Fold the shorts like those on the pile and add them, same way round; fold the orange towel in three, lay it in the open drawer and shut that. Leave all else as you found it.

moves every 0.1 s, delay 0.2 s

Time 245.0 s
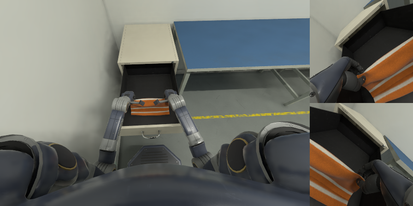C560 R522660349499599511492489599003t521544622i527562626m504560626r487553621l473555609e556629246 L461660345499599511503511401003t518456621i523438626m505438626r487445622l472444610e447629238 E497560

R500508510498501500500 L499508510498500499500
R499506509498500500500l500499500 L499507508
R500505508 L500505507499500500500
L500502504
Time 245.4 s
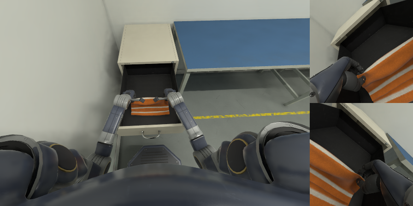C560 R522664354499600508493492599003t521544622i527562626m504560626r487553621l473555609e559629253 L461664350500600508503508400003t518456621i523438626m505438626r487446622l472444610e440629245 E497560

hold
R500499499
hold
Lm500514494
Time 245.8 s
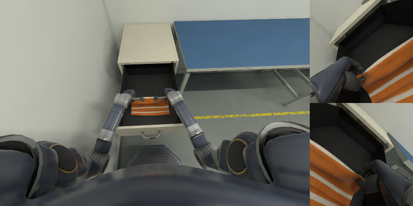C560 R522665355499600507493493599003t521544622i527562626m504560626r487553621l473554609e560628256 L461665351500600507503507400003t518456621i523438626m505438626r487446622l472444610e437628248 E497560

hold
R500500500499500500500 L500501500
R500502502498500500500 L500503502498499500500t502473485
R500505505498500500500 L500505505497499500500e488497515
R500508507497501500500t499529484 L500507507497500500500e487496517
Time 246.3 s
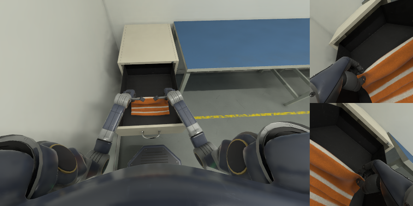C560 R522665356499600506493494600003t521543622i527562626m504560626r487553621l473554609e560628257 L461666352500600507503507400003t518456621i523438626m504438626r487446622l472444610e437628248 E497560

R499508508496501500500 L499508508496500500500
R499509508496500500500 L500508508496500500500
R500510509496500500500 L500509509496499500500
R500510509496500499500 L500510509496499500500
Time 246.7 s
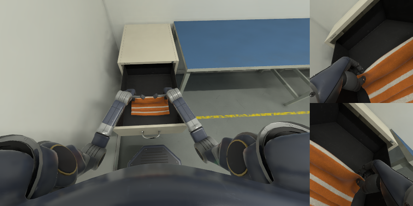C560 R522669359500600501494499600003t521543622i527562626m504560626r487553621l473554609e561627262 L461669355500600501504501400003t518456621i523439626m504438626r487446622l472444610e432626254 E497560

R500510510495501500500 L499510510496500500500
R500510510495501500500 L499511510495500499500t502472485
R500510509496500500500 L500511509495499499500
R499511509496500500500 L500510509496499500500i497522491
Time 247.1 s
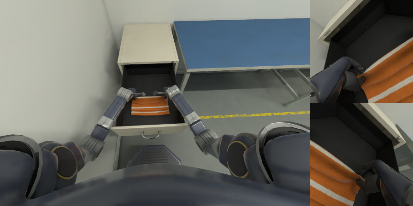C560 R522674363500600494495506600003t521543622i527562626m504560626r487553621l473554609e562625270 L460674359500600494505494400003t518457621i523439626m504439626r487446622l472444610e430624263 E497560

R500510508496500500500 L500510508496500500500
R500509507496500500500 L500509508496500500500l500501500
R500508507496500500500 L500508507496500500500
R499506506497500500500 L499506505497500499500
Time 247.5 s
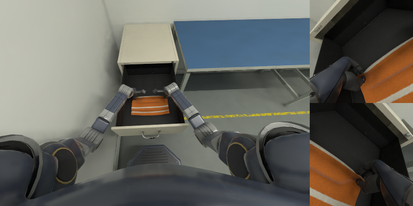C560 R521679366500599487495513599003t521543622i527561626m504560626r487553621l473554609e562622277 L460679363501599487505487401003t517457622i521439626m504439626r487446622l472444610e429620271 E497560

R500504504498500500500 L499504504
R500502501 L500502501499500500500
hold
hold
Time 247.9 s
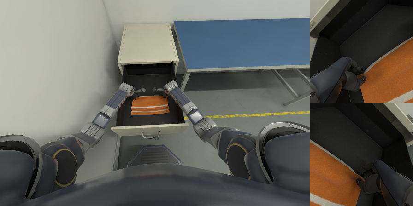C560 R521681369501599483495517598003t521543622i527561626m504559626r487553621l473554609e561620283 L460682365501599483505483402003t517457622i521439626m504439626r487446622l472445610e429618276 E497560

hold
hold
hold
L501500499
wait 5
R500500503t499528485i493478491 L500499503t503473485
R500500506t497518492i494483494m500492497r500503501l500503500 L500499506501500500500t501483492i500515494m500509496r500498500l500497500
R500499506502500500500t496498500i497496498m500501499r500509501l500509500 L500499506503500500500t499502500i500504498m500501498r500492500l500492500
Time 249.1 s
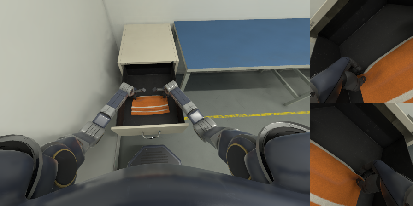C560 R521681369501599483495517598003t521543622i527561626m504559626r487553621l473554609e561620283 L460682365501598483505483402003t517457622i521439626m504439626r487446622l472445610e429618276 E497560

R500499504504500500500t496490502i499499499m500503500r500509500l500506500 L499500504504500500500t498511502i500500499m500499499r501492499
R500499502504500500500t496482502i498506499m501509499r500512500l500508500 L499499502504500500500t498518502i499494499m501494499r501490499l501491500
R500500502503500500500t496488501i498502499m501502499r500504500 L500499502503500501500t498513502i500496500m500497500
R500500502503500500500t497483500i499509499m501509499r500509500l500512500 L500500502502500501500t498517501i500490500m500492500r500490500l501491500
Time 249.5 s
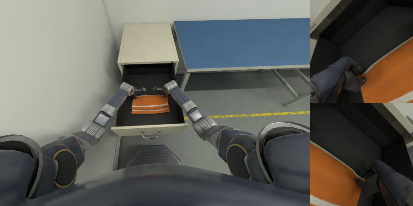C560 R521681371501599486495514599009t518538623i523562626m504562626r487560622l472561609e561619284 L460682367501599486505486401008t517461623i521439625m504438625r487440622l472439610e429617277 E497560

R500500502503500500500t498490500i500503500m500503500r500503500l500507500 L500500503502500500500t499511500i500496500m500497500r500495501l500494500
R500499502t499486499i500508500m500508500r500509500l500510500e503498503 L500499503502500500500t499514499i500493500m500493500r500492500l500491500
R500499503502500500500m500504501r500505500 L500499502502500500500t500508499i500497500m500496500r500496500l499495500
R500499503t501489499i500507500m500507500r500508500l500508500 L500499502502500500500t500509499i500493500m500493500r500493500l500492499
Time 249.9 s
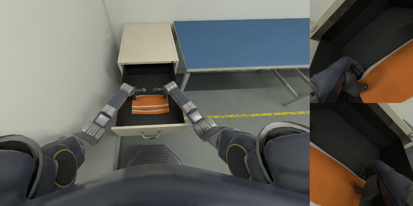C560 R521682373501600490495510599034t514521624i521569625m504570625r487569622l472571609e561620283 L460682369501599489505489401034t514480625i521430625m504431625r488430621l473430610e429618277 E497560

R500500502501500500500t501499500i500505500m500505500r500506500 L499499502502500500500t501500500m500494500r500494500
R500499503t501500501i500506500m500506500r500506500l500506500 L500499503t501500501i500493500m500493500r500493500l500493500
R500498503501500500500t501503501r500504500 L500499503501500500500t501498501
R500493503 L500493503
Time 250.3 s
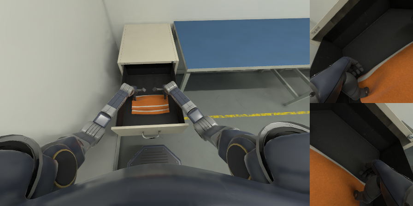C560 R521682374501600492495508600051t514510623i521576625m504576625r487577622l472579609e561619284 L460681371500600492505492400050t514489623i521424625m504424625r488423622l473421609e429618277 E497560

R500487502 L500487502
R500481502 L500481501e495496504
R500478501501500500500 L500478501e494496503
R500476500502500500500 L499477500502500500500e496498500
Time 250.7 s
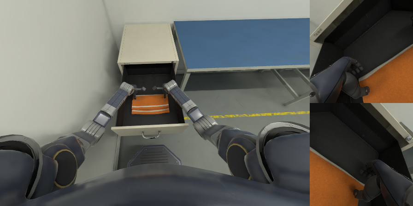C560 R521679376501600493495507600052t515513624i521580625m504580625r487581622l472583609e561618285 L460679372500600493505493400052t515487624i521420625m504420625r488419621l472417610e429617277 E497560

R500476498503500500500 L500476498503500500500e497500497
R500477497503500501500 L500477497503500500500e497501496
R500478497503500501500 L501478497503500500500e497501497
R500481497503500500500 L500481497503500501500
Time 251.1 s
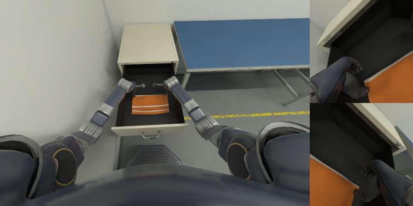C560 R521669376501600496495504600052t515513624i521580625m504580625r487581622l472583609e563619284 L460670372501600496505496400052t515487624i521420625m504419625r488419621l472417610e427617277 E497560

R500485497 L500484497502500501500
R500491497501500500500 L500491498501500500500
L500497499
hold
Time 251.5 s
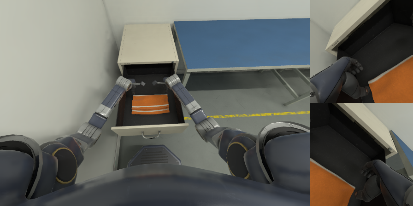C560 R521662376500600500495500600052t515513624i521580625m504580625r487581622l472583609e563620283 L460662372500600500505500400052t515487624i521420625m504419625r488419621l472417610e426618275 E497560

hold
R501490497502500500500t500501500i500499500m500499500r500499500l500499500 L500491497501500500500
R501480494505499500500i500500501m499500500r500498500l500498500 L499482494503501500500
R501474490506499500500t500506500i500498500m500499500 L499476491504502500500
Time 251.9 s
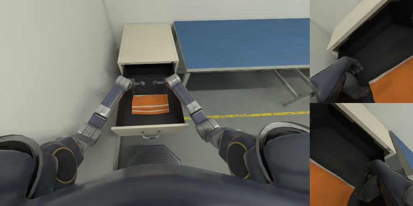C560 R521660375500600500495500600052t515513624i521580625m504580625r487581622l472583609e564620282 L460660371500600500505500400052t515487624i521420625m504419625r488419621l472417610e426618275 E497560

R501473488506499500500t500503500i500497500m500497500r500497500l500498500 L499474489504502500500
R501473486507499501500t501509499i500495499l500498500 L498472488505503500500
R501473484508499501500t500502500i500497500m500497500r500497500l500498500 L497471486505503500500
R501475482508499500500t500506500i500497500l500497500 L497470484505503500500e496504488
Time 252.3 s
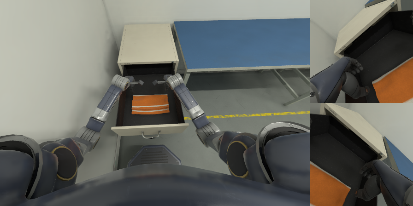C560 R521649372499600510493490599046t515517624i521577625m504578625r487578622l472580609e564622277 L460650368500600506503506400052t515487624i521420625m504419625r488419621l472417610e425619271 E497560

R502478480508499500500t501513498i500493499m500496499r500496500l500496500 L497471482506503500500e497504486
R502483476509499501500t500501500i500499500m500499500 L496473479506503500500
R503487473511499501500t501510498i500494499m500495499r500494500l500495500 L495475478506502500500
R504490468512499501500t499496501i500500501m500498500r500496500l500497500 L495476476506502500500
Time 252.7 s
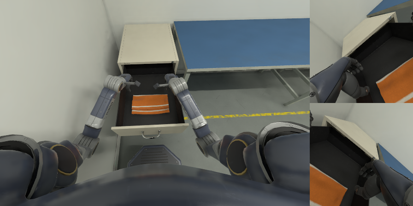C560 R522638364498597523492477597031t516527623i521571625m504574625r487575622l472576609e563626268 L458637361501599515498515401052t515487624i521419625m504419625r488419621l472417610e424621265 E497560

R505491464512499501500t499500501i500497501m500496500r500494500l500496500 L495478475506503500500
R507492459512499501500i500498501m500496501l500496500 L495481475506503500500
R507493456513499501500t500502501i500495500r500494500l500495500 L495484476505502500500
R507495455513500502500t500504500i500494500m500495500l500494500 L496487478504502500500
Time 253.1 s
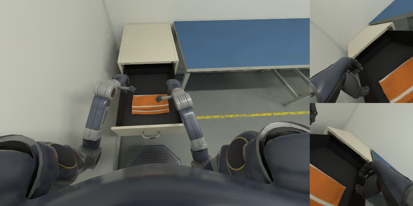C560 R524634350496592539491460591029t515526624i521570625m504571625r487568622l472572609e555629243 L456627352502597525494525403052t515487624i521419625m504419625r488419621l472417610e428625254 E497560

R507497454512500502500t500504500i500495500m500495500r500495500l501494500 L497490481504502500500
R506500455510499501500t500504500i500495500m500495500 L498494489
R504501456508499500500t500504500i500495500m500495500r500496500l500496500
R503502456505499500500t500504500m500495500
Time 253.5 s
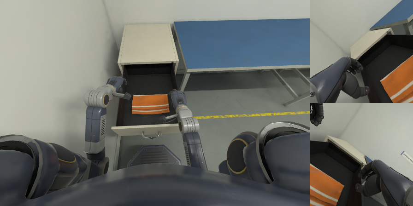C560 R527631334494584554492445583021t515530624i521564626m504566625r487563622l472566609e542617209 L454622344503595531492531405052t515487624i521419625m504419625r488419621l472417610e439628243 E497560

R502503456503499500500t500508498i500495499m500497499r500496500l500496500
R502504456503499501500t500502500i500497500m500497500
R502504459503499501500t500506498i500496499m500498499r500497500l500496500
R502504469t501514495i500492497m500496499
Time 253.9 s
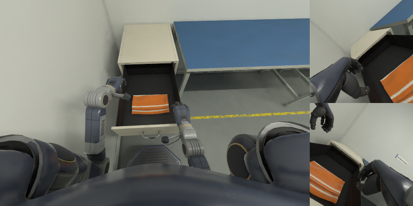C560 R528632313493578562490438578008t515536624i521558625m504560625r487559622l472561610e546598187 L454622343503595531492531405052t515487624i521419625m504419625r488419621l472417610e439629243 E497560

R501503481501500500500t500500501i500499500m499500500
R500503486501500500500t501509497i500495498m500497499
R499502487502499501500t500495502i500501501m500499501e512489494
R500501486t500501500i500499500m500499500r500497500l500499500e534494498
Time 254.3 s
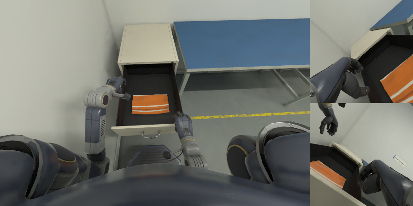C560 R529633301492576564490435575000t515542623i521554625m504557625r487556622l472558609e548583179 L454622344503595531492531405052t515487624i521419625m504419625r488419621l472417610e439629243 E497560

R501502485501499500500r500496500l500496500e553498502
R502505484t500501501i500497500m500496500r500495500l500496500e560500508
R502506483i500497501e557501515
R501507482t500501501e548500516
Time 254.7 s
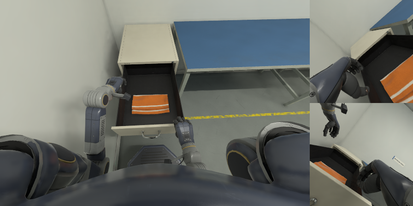C560 R529634295490575566490433574000t515542623i521554625m504556625r487553622l472555610e562579178 L454621344503595531492531405052t515487624i521419625m504419625r488419621l472417610e439629243 E497560

R501515478499501499500t501505499i500497499e536500514
R501522476498501499500t502520492i499489495m500495498e524501511
R500525481t504532483i498482491m501491496
R500526488499500500500t503524488i499485493m501494497
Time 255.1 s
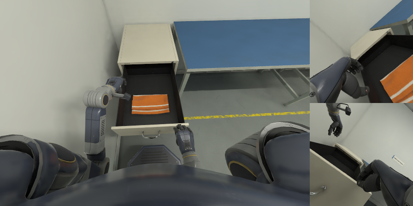C560 R530638288491575565490434574000t515541624i521552626m504552625r487551622l472553609e583579184 L454621343503595531492531405052t515487624i521419625m504419625r488419621l472417610e439629243 E497560

R499525496t502513494i499490496m500497499
R499523503499500500500t501502499i497496499m499499500
R499521508t500496501i497501500m499500500
R500518509
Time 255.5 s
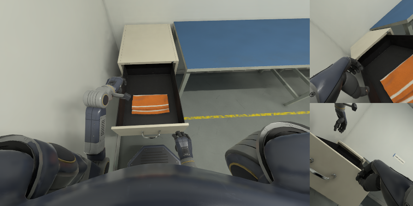C560 R530650282491576564490435575000t514548622i524550625m504551625r487551622l472553609e586583187 L454621344503595531492531405052t515487624i521419625m504419625r488419621l472417610e439629243 E497560

R500511505
R500503501
hold
Rt501499500i500499500
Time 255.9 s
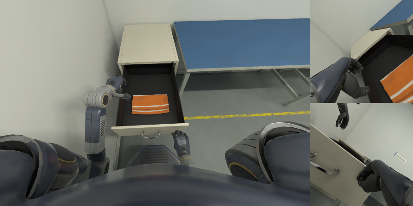C560 R530657285491576564490436576000t514545622i522552625m503551625r487551622l472553609e584590190 L454621343503595531492531405052t515487624i521419625m504419625r488419621l472417610e439629243 E497560

R500500501
R499500507
R499500513501500500500
R499500516e499511507
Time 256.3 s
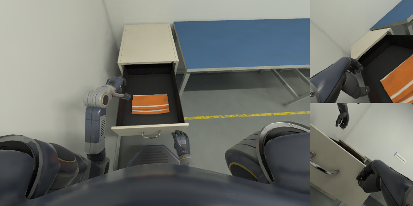C560 R530657286491577564490436576000t514545622i522552626m503551625r487551622l472553609e584590190 L454621344503595531492531405052t515487624i521419625m504419625r488419621l472417610e439629243 E497560

R499500517501500500500e499511507
R499499517e496510505
R500499519501500500500e493511504
R499499522
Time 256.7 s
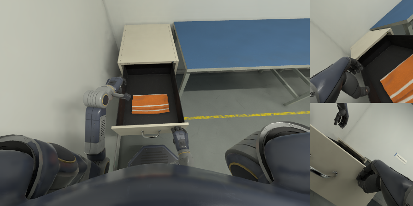C560 R529657293491576565490435575000t514544623i522552626m504549623r487551622l472553609e583594192 L454621344503595531492531405052t515487624i521419625m504419625r488419621l472417610e439629243 E497560

R499499524
R499499526501501500500
R499499527
R499499529
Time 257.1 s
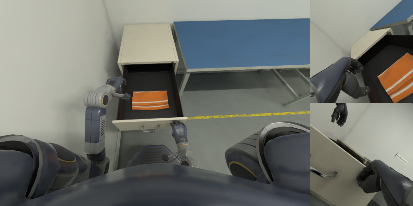C560 R529657302491575565490434575000t514543623i522552626m504549624r487551622l472553609e579599194 L454621344503595531492531405052t515487624i521419625m504419625r488419621l472417610e439629243 E497560

R499499531
R499499533501500500500i499498500
R499499534e486520518
R499499535501501500500e485520520
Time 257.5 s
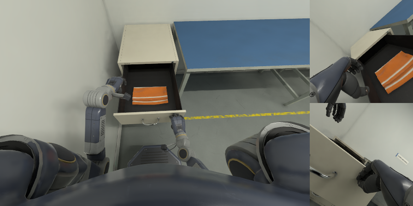C560 R528657314491575566490434574000t514543623i522552626m504548623r487551622l472553609e573606198 L454621344503595531492531405052t515487624i521419625m504419625r488419621l472417610e439629243 E497560

R499499536m500504502e482520521
R499499537e480520523
R499499537501500500500e481519525
R498499538e481518527
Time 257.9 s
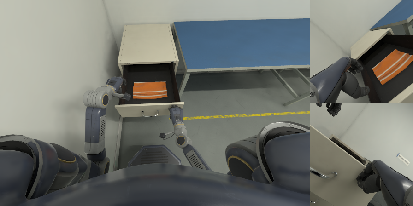C560 R527657329492574566491433574000t514543623i522552626m504548624r487551622l472553609e566615206 L454622344503595531492531405052t515487624i521419625m504419625r488419621l472417610e439629243 E497560

R498499539501501500500t501501499
R498499539
R498499539501500500500
R498499539501500500500i500499499
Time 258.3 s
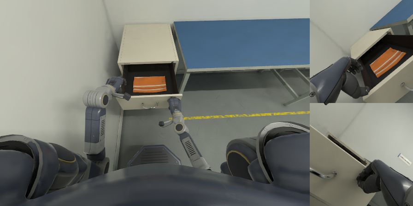C560 R526657345492574567492432573000t514542623i522551626m504548624r487551622l472553609e557622217 L454621343503595531492531405052t515487624i521419625m504419625r488419621l472417610e439629243 E497560

R498499538
R498499538501500500500
R498499537
R498499537501501500500t500501500
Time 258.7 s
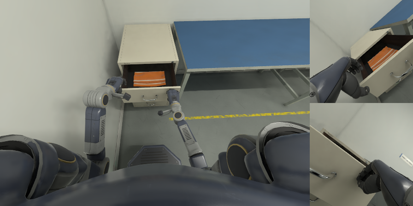C560 R525657362492573568492432572000t515542622i522551626m504548624r487551622l472553609e553627232 L454621343503595531492531405052t515487624i521419625m504419625r488419621l472417610e439629243 E497560

R499499536
R499499536
R499499535
R499499534501501500500
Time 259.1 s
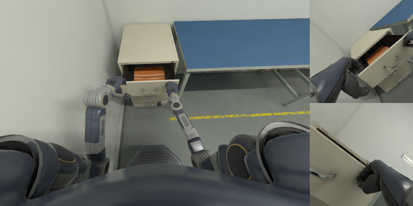C560 R525657378493572569493431572000t515542622i522552625m504548624r487551622l472553609e555629249 L454621343503595531492531405052t515487624i521419625m504419625r488419621l472417610e439629243 E497560

R499499532
R499499531i499498500
R499499530
R499500528501500500500
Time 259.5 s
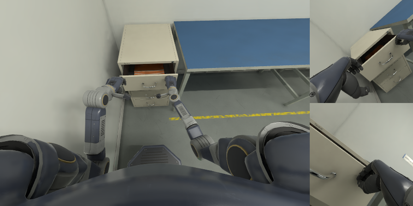C560 R524656391494572570493430571000t515542623i522552625m504548624r487551622l472553609e557627265 L454621343503595531492531405052t515487624i521419625m504419625r488419621l472417610e439629243 E497560

R499500526
R499499524i500498499
R499499522
R499499520500501501500
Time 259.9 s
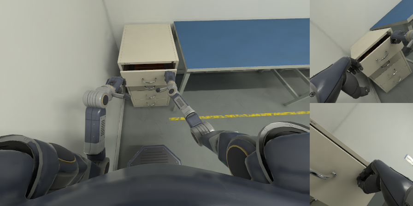C560 R523657405494571570493429571000t514542623i521551626m504548624r487551622l472553609e558622279 L454621343503595531492531405052t515487624i521419625m504419625r488419621l472417610e439629243 E497560

R500499517
R500499510
hold
hold
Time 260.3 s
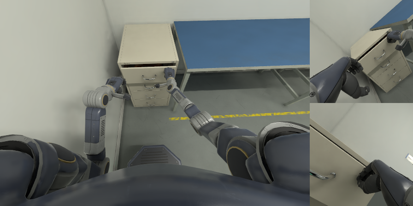C560 R523656413494571570494429571000t515542623i522551626m504549624r487551622l472553609e557616289 L454621343503595531492531405052t515487624i521419625m504419625r488419621l472417610e439629242 E497560

hold
R499500501
R499499505m500501500
R499499508m500502501
R499499510
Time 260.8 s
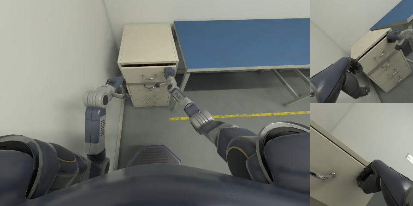C560 R523656414494571570494429570000t514542623i522551626m504549624r487551622l472553609e557615291 L454621343503595531492531405052t515487624i521419625m504419625r488419621l472417610e439629243 E497560

R499500511
R499499511
R499499510
R499498510
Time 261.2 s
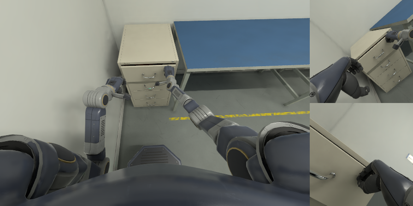C560 R523656418494571570494429570000t514542623i522551626m504549624r487551622l472553609e555612296 L454621343503595531492531405052t515487624i521419625m504419625r488419621l472417610e439629243 E497560

R499498509i500497499
R499498507
R500499502
Ri499498499
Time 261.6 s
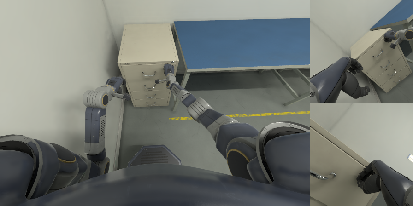C560 R522656422494571570494429570000t514542623i522551626m504551625r487551622l472553609e552606302 L454621343503595531492531405052t515487624i521419625m504419625r488419621l472417610e439629242 E497560

hold
hold
Rt501502500
hold
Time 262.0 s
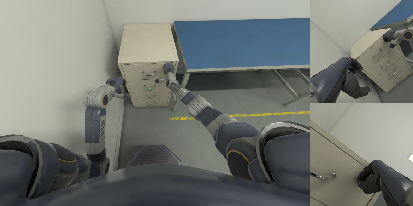C560 R522656423494571570494429571000t514542623i521551625m504551625r487551622l472553609e551604303 L454621343503595531492531405052t515487624i521419625m504419625r488419621l472417610e439629242 E497560

R501498498
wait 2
Rt501501499
hold
R500499497
R501499490t501499500i500499500m500501500r500501500l500501500
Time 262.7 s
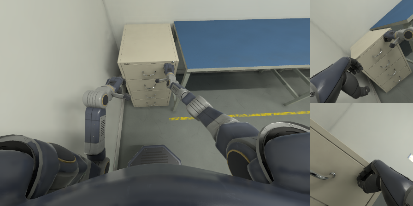C560 R522656423494571570494430571000t514543623i521552626m504552625r487551622l472553609e551605303 L454621343503595531492531405052t515487624i521419625m504419625r488419621l472417610e439629242 E497560

R501498483t501495501i500503500m500504500r500505500l500504500
R501497478t501492501i500507501m500506500r500507500l500505500
R501497475t501492501i500507500m500506500r500507500l501506500
R501497472t500493501i500506500m500506500r500506500l500506500e508521468
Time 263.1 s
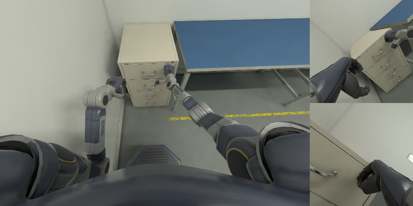C560 R523656418494571570494430571000t514540623i521553626m504554625r487553622l472556609e554610298 L454621343503595531492531405052t515487624i521419625m504419625r488419621l472417610e439629242 E497560

R502496470i500504499m500505500r500505500l500506500e505520466
R501496468t500495500i500506499m500506500r500506500l500507500
R502496466500499500500t500496500i500505500
R502496465t500494500i500507500m500506500r500506500l500506500
